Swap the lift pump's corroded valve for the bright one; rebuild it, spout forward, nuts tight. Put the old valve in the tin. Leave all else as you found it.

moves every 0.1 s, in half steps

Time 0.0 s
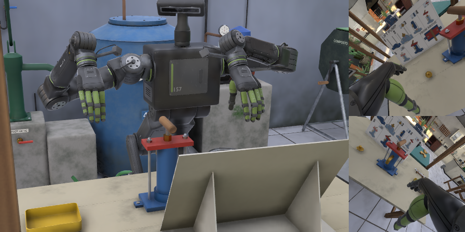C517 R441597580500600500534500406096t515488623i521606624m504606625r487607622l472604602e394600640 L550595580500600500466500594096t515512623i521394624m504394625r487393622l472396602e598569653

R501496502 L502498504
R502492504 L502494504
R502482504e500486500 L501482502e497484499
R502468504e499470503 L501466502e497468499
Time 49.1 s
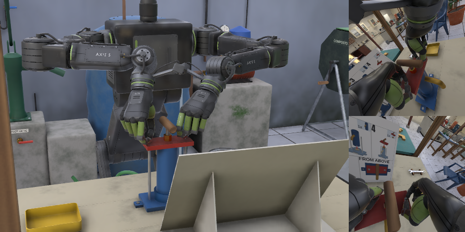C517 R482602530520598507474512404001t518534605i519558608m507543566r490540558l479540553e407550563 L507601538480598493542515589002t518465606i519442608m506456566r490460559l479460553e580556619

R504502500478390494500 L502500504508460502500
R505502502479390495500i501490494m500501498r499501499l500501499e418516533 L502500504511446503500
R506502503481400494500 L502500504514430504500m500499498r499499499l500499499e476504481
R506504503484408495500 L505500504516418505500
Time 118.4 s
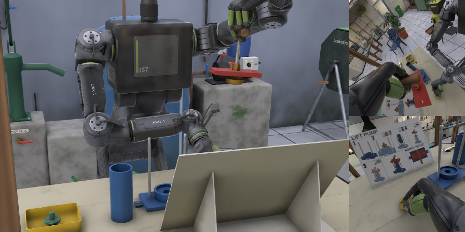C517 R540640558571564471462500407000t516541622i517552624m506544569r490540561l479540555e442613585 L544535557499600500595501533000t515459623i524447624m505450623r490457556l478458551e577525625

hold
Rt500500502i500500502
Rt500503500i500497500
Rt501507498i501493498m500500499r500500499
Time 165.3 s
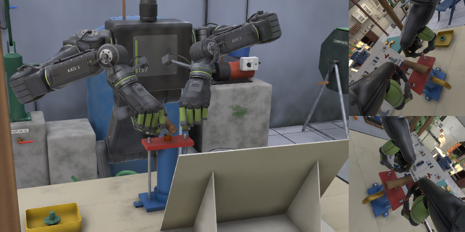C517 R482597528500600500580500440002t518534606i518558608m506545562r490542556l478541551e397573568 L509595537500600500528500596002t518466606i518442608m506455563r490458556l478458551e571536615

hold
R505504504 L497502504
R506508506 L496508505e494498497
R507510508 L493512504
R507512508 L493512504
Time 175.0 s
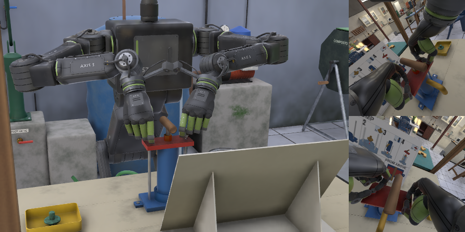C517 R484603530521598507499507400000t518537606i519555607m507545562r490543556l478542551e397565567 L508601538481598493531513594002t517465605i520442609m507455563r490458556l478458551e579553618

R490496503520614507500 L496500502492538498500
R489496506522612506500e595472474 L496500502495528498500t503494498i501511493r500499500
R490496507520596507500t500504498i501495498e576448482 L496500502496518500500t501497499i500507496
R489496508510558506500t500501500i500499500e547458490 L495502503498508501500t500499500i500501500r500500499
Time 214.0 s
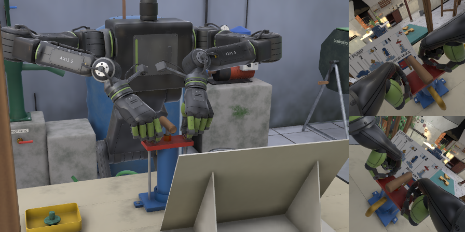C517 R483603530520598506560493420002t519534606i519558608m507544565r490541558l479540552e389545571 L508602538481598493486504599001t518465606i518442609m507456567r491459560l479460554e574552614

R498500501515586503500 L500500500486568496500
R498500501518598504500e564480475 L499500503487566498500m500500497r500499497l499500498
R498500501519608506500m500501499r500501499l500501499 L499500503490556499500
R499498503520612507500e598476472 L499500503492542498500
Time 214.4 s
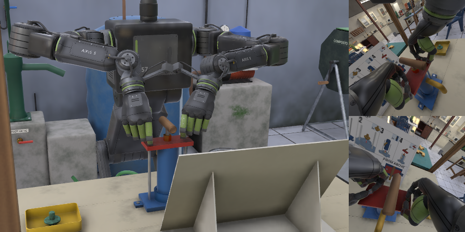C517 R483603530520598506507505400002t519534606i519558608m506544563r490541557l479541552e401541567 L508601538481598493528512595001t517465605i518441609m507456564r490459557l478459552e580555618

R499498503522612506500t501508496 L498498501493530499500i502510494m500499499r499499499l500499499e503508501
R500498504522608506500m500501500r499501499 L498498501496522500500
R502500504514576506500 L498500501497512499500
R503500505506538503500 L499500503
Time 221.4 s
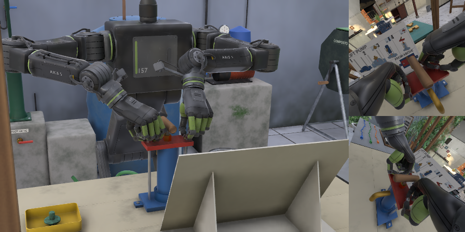C517 R483602530520598506591484462002t517534605i518559608m507544574r490540566l479539559e387552571 L507602538481598493471501596003t517467606i518441608m507456575r490460566l478461560e572559612

R501502502505524502500t502517491m500500497 L502498504495524498500t502482490i504518489
R500502500508542502500t503518490i504481487m500500497r500500497l501501498 L499498503492540498500i504517489m500500497r500500497l501499497e522504515
R500502500511558503500m500500497l501500498e504480500 L499498503489554497500t501481489i504519488m500500497r500500497l501500498
R498502501514566504500m500500497r500500497l500500498e507500496 L498500501487564498500m500500497l500500498
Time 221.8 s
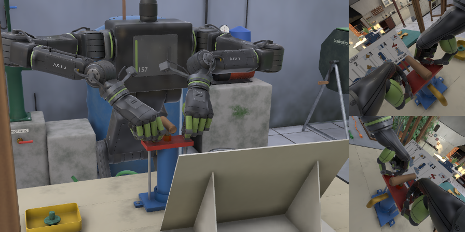C517 R483603530520598506577488438002t518534605i519559608m507544569r490540562l479540556e387548572 L508602538481598493498507600002t519466606i518441608m507456570r490460562l479460556e577560616

R498502501515572503500i504481488m500500497r500500497l500500498 L498500501486572496500i504520487m500500497r500500497l500500498
R498502501513568502500 L498498501486566496500
R498500501508552502500t501519489m500500497r500501497l500501498 L496498502489550497500m500500497r500499497l500499498
R496500502505534502500 L495498503493532499500e500502500
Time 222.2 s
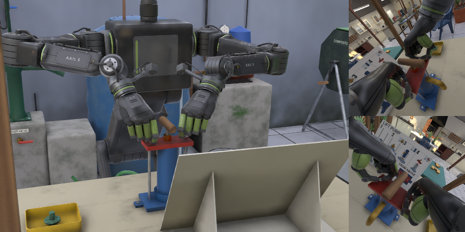C517 R483603530520598506542497410002t519534606i518558608m507544566r490540559l479540553e390548570 L508601538481598493542515589001t520465606i519442609m507456567r490460559l479460554e580563618

Rt501519488i504482488m500500497l500501498 Li504519486m500500497r500499498l500499498
R496502502503506501500
Rm500501498r500501499l500501499 Lm500499497r500499498l500499498
L496500502500500500500
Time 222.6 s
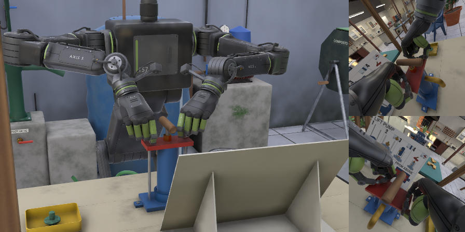C517 R483603530520598506536498407002t518534606i518558608m507544563r490541557l478541552e391548570 L508601538480598493548516586001t519465606i518442609m507456564r490459557l478459552e580562619

hold
Rr500501499
R496502502500500500500t501511494i502489494 Lt500490495i503512493
R496502502500496500500t500501500i500499500r500499500 L496500505502494499500t500499500i500501500
R498502501498482501500t500498500i500502500r500499501 L496500505504480500500t500502500i499498500e496506497
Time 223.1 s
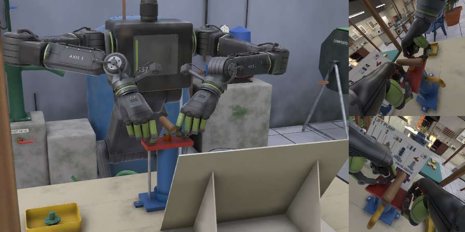C517 R483603530520598505537497407002t518534606i518558608m507545563r490542556l478542551e391548570 L508601538480598493548516586002t519465606i521442609m507455562r490458556l478458551e580562619

R499502503493456499500t500495501i500504500 L496500505510456501500t501505500i497495500e487530493
R499502503489436497500t500495500i500505500 L499500503514436504500t501506502i499494500e480534488
R499502503489430497500 L503498501514430504500t500503500i499495500m500500501r500500501l500501501
R501502502489432497500t499496501 L504498503513430502500t499501500i499497499m500501505r500500503l501502503
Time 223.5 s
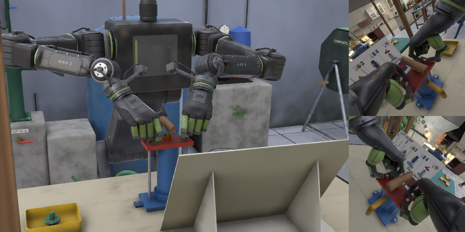C517 R483603530519598506571491430007t519531605i518563608m507545563r490541557l478542551e387550572 L507602538480598494509508599010t519470607i518436609m507455563r490458556l478458551e577566616

R503502501488434495500t499496502 L502496504511432503500i499499499m500502507r500501503l501502505
R503502501490446494500t498502502i500495500m500499512r500499509l501497508e503534496 L501496502509446504500t498495500i500506499m499501510r500502509l501502508
R503502501494468497500 L500496500505468502500i501505500
Rt498503501i500495500 L503498501i501505500
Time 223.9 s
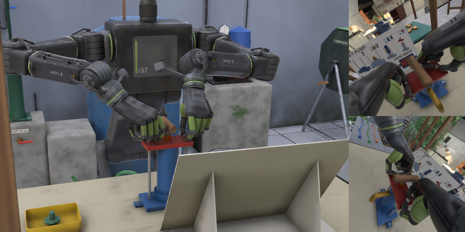C517 R483602530520598506591484461004t519533605i518560608m507543572r490540564l479539557e387554571 L507602538480598493471501596004t518467606i518439608m506457572r490460564l479461558e571566612

Rt498502501i500497500 Li501505500m500500502
R501504502502502499500t499500500i500496498 Lt500499500i500505500
R501504502t500508496i502490493m500500497r500501498l500501498 L502498504500504500500t500501499i500503499
R501504502503508501500t501515492i504483489r500500497l501500497 L502500504499510498500t500499498i500503497m500500499r500499499l500500499
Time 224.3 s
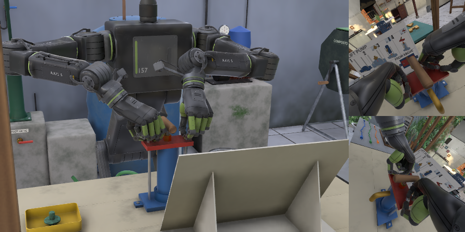C517 R483602530520598506591484461003t518533605i518559608m507544574r490540566l479539559e387555571 L507601538480598493471501596002t517466607i518441609m506457574r490460566l479461560e571566612

R501502502505520502500t501518491i504481487m500500497 L502500504496520497500t500497498i501505497m500500498r500499498l500499498
R500502500507536501500i504480487m500500497r500500497l501500497 L499500503495536498500m500500497
R499504498508552502500t503519490m500500497r500500497 L499500503490552499500t500496498i501506498r500500498l500499498e526502518
R497504499512564505500m500500497l500500498 L499500503487562498500t500495498m500500498r500500498
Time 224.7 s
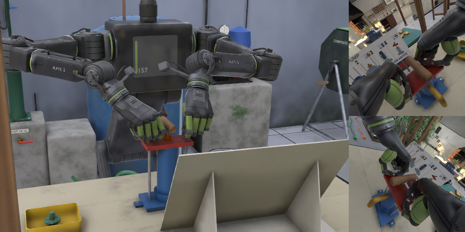C517 R483602530520598506582486445003t516534605i519559609m507544570r490540562l479539556e386551572 L508601538481598494490504599002t518466606i518441608m506457572r490459564l479460558e575566615

R497502499514570504500m500500497r500500497l500500498 L496500502486568496500i501507497l500500498
R495502498514572504500 L496500502486570496500t501494498i502508496m500499498r500500498
R494502497511558503500i503481487m500500497r500501497l500501498 L496500502487556498500t501494497i502509495
R490500494505540502500 L495500503490538499500t501494497i502510495
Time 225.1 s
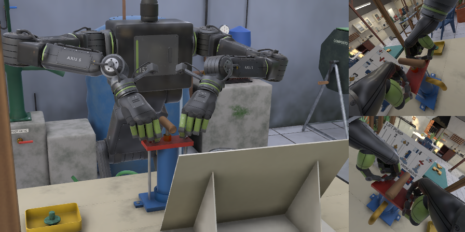C517 R484603531520598507545497411000t515535605i520555607m507544567r491540559l479539553e390548570 L508601538481598493540514590001t518465606i519441608m506456569r490459562l478460556e579568618

R487500493503522501500m500500497 L495500503496520500500t500493497m500500499
R487500493t505517490r499501499l500501499 Li502511494r500499499l501500499
Lt500492496m500500499
Ri503486489m500501499r499501499l500501499 Li502512493m500500499
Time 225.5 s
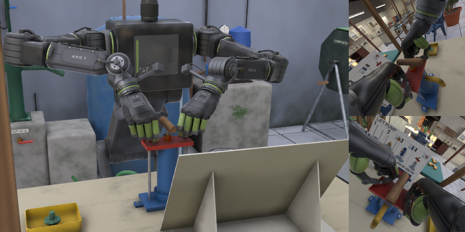C517 R485603531520598506537498407000t514536606i519553606m507544564r490541557l479541552e392548569 L508601538480598493548516586001t518465606i519441609m506456569r490459561l479460555e579568619

Rt506516490i503487490r500501499 Lt500494497i501509495
R485498490500500500500t505510494i501498497m500500502r500500502l500500501 L493500504502496499500t500498499i500503499
R485500490497490499500t503500500i499508502m500499504r500499504l501498506 L495500503504486498500t501501500i501499500m500500501
R488500491495466498500t501493503i497515504m499499509r500498508l501498507 L495500503507464501500t501504501i500496500e492518498
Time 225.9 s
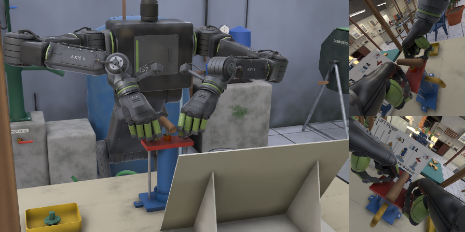C517 R484603531520598506539498408000t517538603i521549603m507545564r490542558l478541552e391548570 L508601538480598493546516588001t518465606i518441609m506456568r490459561l479460555e579568618

R491500491490442499500t500491504i496516505m499501507l500499506e477502512 L495500503513440502500t501506501i500495500e480536493
R490502490489432497500i496515505m500500506e479504511 L498500501514430504500t500504501i499495500m500500501r500501501l500500501
R493502495488432495500t499496501i496510502r500500502l500500502 L497498499514432504500t499502500m500500503r500500502l500500502
R498502501488436495500t498497501i499502500 L501496502513434502500i499499499m500500504l500500503
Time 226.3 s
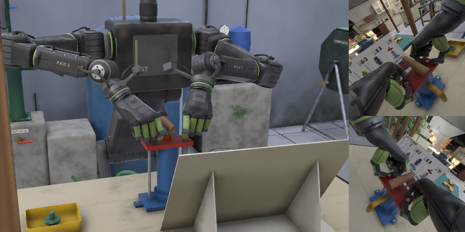C517 R483603530519598506576489436008t519532605i517567608m506544573r490540565l478539559e387549572 L507602538480598493500507600009t518470607i518435609m506456570r491459561l479460556e574572616

R503502501488440495500t498503501i500495499m500500501e503540496 L502498504511440503500t499495500i500506499m500500505r499501505l500501504
R504502503494460497500i501494499 L502498504505462502500
R502502504499482498500t499502502i501495500 L502498504503484501500r500501503
R504502503t500496502i501495500 Li500503500
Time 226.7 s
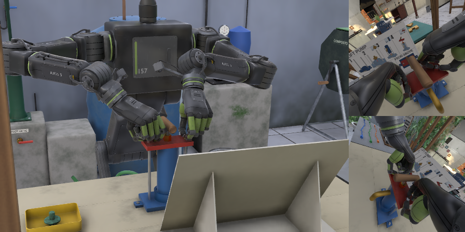C517 R483602530520598506591484462003t518535605i518563608m506544574r490540566l479539560e387555571 L507602538480598493470501595002t517465607i518440608m506456574r490460566l479461560e570572612

Rt500495501i501495500 Lt500502500i500501500
R504504503500502500500i500495500 L501500502500504500500t501496496i502508496m500500498r500500498l500499499
R502502504502508499500t500498501i500499499 L501500502499508498500t501491493i502511493m500500497r500500497l501500497
R499502503504518500500t501507498i501494496m500500499r500501499l500500498 L499498503496516497500t501493496i502509495m500500497
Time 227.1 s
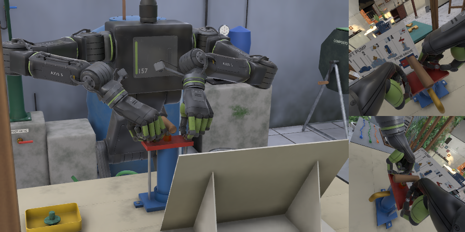C517 R483603530520598506591484461004t518532605i518558608m506544574r490540566l479539560e387554571 L508602538480598493471501596002t518466606i519442608m506456573r490460565l478461559e570572613

R499502503505530502500t502515494i503488491m500500497r500500497l501500497 L499498503495530498500t501490495i502510495m500500497r500500497l501500497
R499502503509546504500t502518492i503483489 L499498503492548498500t500490495i502511495m500500497r500500497
R501502502511560503500m500500497r500500497l501501497 L499498503489560497500t500489494m500500497l500499498e531502524
R502502504514568504500t502518491i501481488m500500497r500500497e512482493 L499500503486566496500t500488494i502512494m500500497r500499498
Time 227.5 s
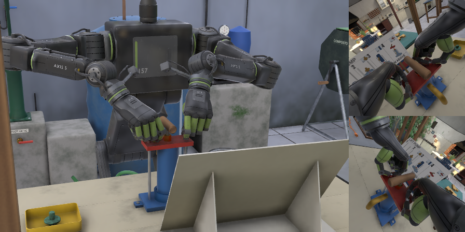C517 R483603530520598506578488438002t517534605i521559608m506544571r490540563l479539557e387550572 L507602538481598494498506600002t519466606i518441608m506456569r490460561l479461556e575573616

R498502501514572504500m500500497l500500498 L499500503485570497500t499488493i503513492l500499498
R498502501511562503500t505518490m500500497r500500497l500500498 L501498502487560498500
R499502503508546502500 L506496499490542499500t498488494i501514492m500500498r499499498
R499502503505526502500t506518489m500500497r500501497l500501498 L510496497493522499500t499489494
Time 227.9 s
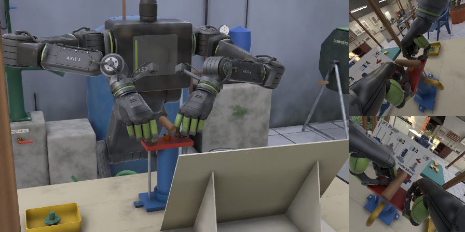C517 R483603530520598506543497410001t515535606i519558608m506544568r490540560l479540554e390549570 L506602539480598494542514590000t520462604i521447606m506456567r490459560l479460554e577574618

L510496497t499488494i500511493l500499499
L512496496499502498500t499488494i501512493r500499499
Rm500501497r500501498l500501498 Lt500488493i502513492m500499499r500499499
Lt500486492i502514491r500499499
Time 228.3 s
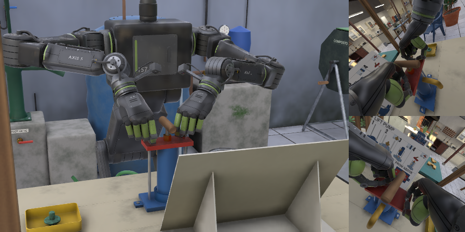C517 R483603530520598506537498407001t515535606i519558608m506544565r490541557l478541552e391549569 L506602538480598493548516586000t520459605i520449607m506456565r490458558l478459553e577574618

Rt506516492i503484491 L512498498t500486491i502514490l500500499
Rt502507497i501493497m500500501r500500501l500500501 Lt500490494i502510493m500500501r500500501l500500501
Rt500499500i500501500m500499502 Lt499501500i500498498m500500502r500500503l501501504
Rt499497501i500503500 Lt497510501i498487501m500500506r500502506l500501503
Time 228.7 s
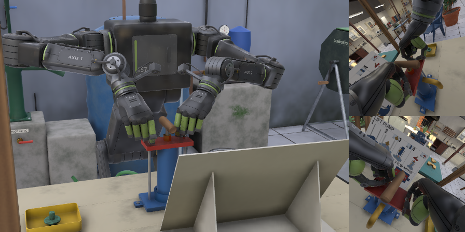C517 R482603530520598506536498407002t516535606i518558608m506545563r490541557l478541551e391549569 L506601538480598493549516586000t520459605i520449607m506455565r490458558l478459553e577574618

Rt499494501i500505500l500499501 Lt498511501i498486501m500501508r500501503l501502505
R502498504500502500500t500493501i499507500m500499504r500499502l500500502 Lt497512502i498487501r500500502
R501498502t501492501m500500506r500499504l501497503 Lt499508501i498489501m500501504r500500502
Rt502494501i499503500m500500506l501498503 Lt499503501l500500502
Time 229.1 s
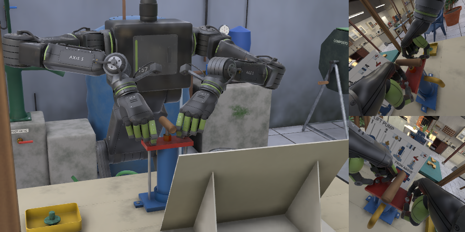C517 R483603530520598506536499407010t515529606i518565608m506543568r490541559l478540554e391549569 L508602538480598493548516586011t518471606i517434608m506456573r490459563l479461558e578574619

Rt503495501m500500505l501499503 Li500499500r500500502
R500494504m500500504r500500502l501500503 L497490504i500499500r500501502
R500486504r500500502l500500502 L497484504t500498499i500503499r500501501
R497472504t501501501l500500502 L501470506t501500500i500501500r500501501
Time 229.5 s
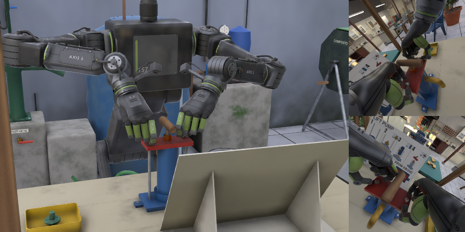C517 R483602530520598506536499407015t518524607i517566608m506543573r490540563l479539557e391548570 L507600538480598493548516586011t517472606i517433607m506457574r490460566l479461560e578573619

R490462503499498503500t499499500i499505500r500500502l500500502 L507460510501496497500t500504500i500497500
R471456504498498505500t498495500i499508500r500500502 L519456519503486496500t499510502i499491500
R451454506498496508500 L533460532504478495500
R430456508496494509500r500500502 L546464543505472493500t499506500i499495500
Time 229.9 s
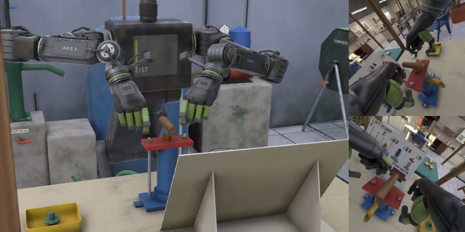C517 R476594530517598505537499407022t517521607i517573608m506544574r490540565l479539559e386546573 L511592541483598493540513591022t517479608i517427607m506457574r490460566l479461560e581568620

R416458509495492512500 L552468549507468492500e535464527
R410460510496492514500 L555468552509464491500
R410460510496492514500 L555468552508464489500
R412460509496492514500 L555468552508464489500
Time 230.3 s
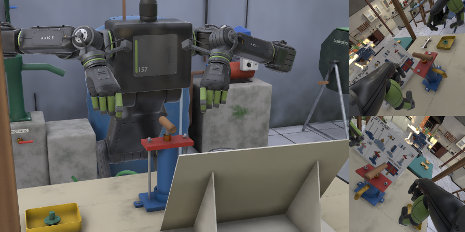C517 R457586532508600502543499410024t516520607i516574608m506544574r490540566l479539559e373546583 L523586552491599495517507598025t516481607i516426607m506457574r490460566l479461560e588561626

R420462507496494514500 L554468550507466492500
R440472507497496511500 L553470548507466492500
R460482506498496508500 L552472547509468491500
R480490504 L540478535508476493500
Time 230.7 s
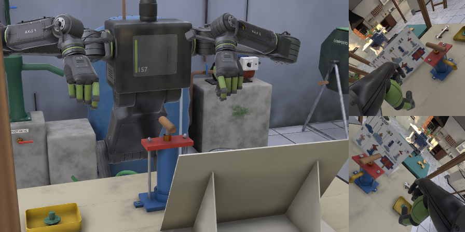C517 R444580533501600500546499411024t516520607i516574608m506544574r490540566l479539559e366547590 L533580561497600497494503600025t516481607i516426607m506457574r490460566l479461560e593555631

L525484525504484495500
L514492513
L506496506
hold
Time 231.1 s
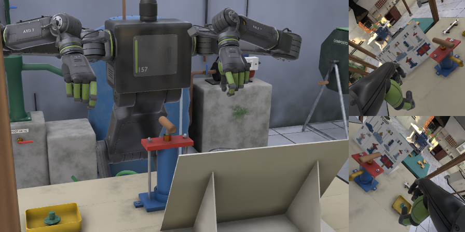C517 R442580533500600500547500412024t516520607i516574608m506544574r490540566l479539559e366547590 L538578565500600500484500599025t516481607i516426607m506457574r490460566l479461560e594554633

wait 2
L501498502500498500500
R504496503
L502498504500500500500
hold
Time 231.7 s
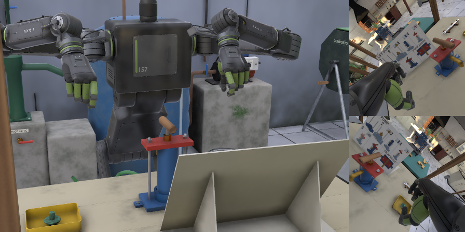C517 R442579533500600500547500412024t516520607i516574608m506544574r490540566l479539559e366547590 L538578565500600500484500599025t516481607i516426607m506457574r490460566l479461560e594553633

R502498504
hold
hold
hold
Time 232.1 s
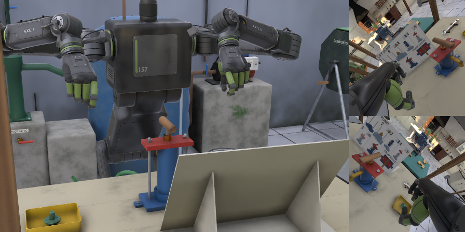C517 R443579533500600500547500412024t516520607i516574608m506544574r490540566l479539559e366547590 L538578565500600500484500599025t516481607i516426607m506457574r490460566l479461560e594553633

hold
hold
hold
hold
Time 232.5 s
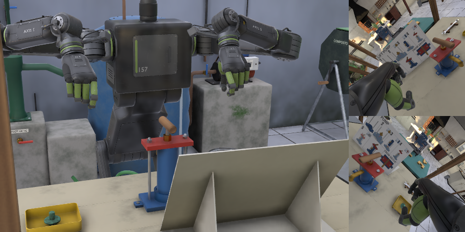C517 R443580533500600500547500412024t516520607i516574608m506544574r490540566l479539559e366547590 L538578565500600500484500599025t516481607i516426607m506457574r490460566l479461560e594553633

done
